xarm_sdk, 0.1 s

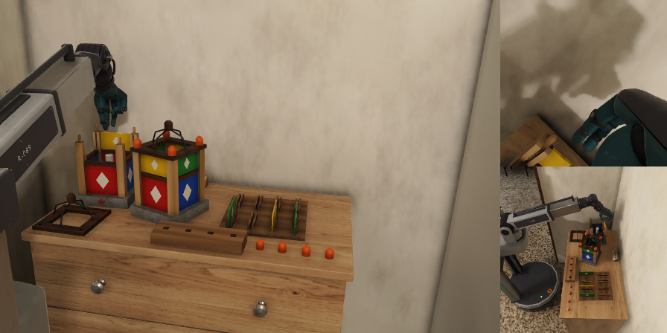R 804 -71 1155, -1 0 -100, 99 -11 -1, 24, tips 15 28 122, 24 67 123, 6 67 123, -8 31 78, -18 32 69. Base. Camera -541 -407 1492, 94 -6 -33, -5 -100 3
arm.set_servo_cartesian([803.6, -71.1, 1155.3, -179.6, 0.1, 83.5])
arm.set_gripper_position(222)
arm.move_thumb(14.7, 27.9, 121.7)
arm.move_index(23.7, 67.3, 123.0)
arm.move_middle(6.3, 67.1, 122.6)
arm.move_ring(-8.4, 31.0, 78.0)
arm.move_little(-17.9, 31.7, 69.3)
base.move(0.0, 0.0, 0.0)

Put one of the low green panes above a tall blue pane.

arm.set_servo_cartesian([804.0, -84.9, 1179.4, -179.6, 0.1, 85.0])
arm.set_gripper_position(228)
arm.move_thumb(14.9, 27.1, 121.7)
arm.move_index(23.7, 67.1, 122.9)
arm.move_middle(6.3, 66.5, 122.5)
arm.move_ring(-8.4, 30.9, 78.0)
arm.move_little(-17.9, 32.0, 69.8)
base.move(0.0, 0.2, 0.0)
